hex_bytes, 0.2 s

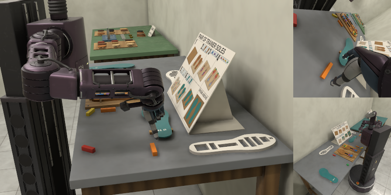R -2 430 899, 17 99 3, -15 -1 99, 50, tips 13 -3 105, 13 82 105, 6 37 62, -8 34 56, -18 33 50. Base. Camera 502, -2 34 94, 100 5 0

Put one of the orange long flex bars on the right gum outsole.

80A7E5811800800800622800800800800800800800800800800800800800800800800800800
